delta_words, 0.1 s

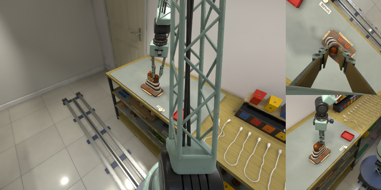R 108 543 809, 0 100 0, -97 0 22, 31. Camera 727, 0 68 73, 100 0 0

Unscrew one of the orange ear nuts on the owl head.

R right 0 cw 3 open 7
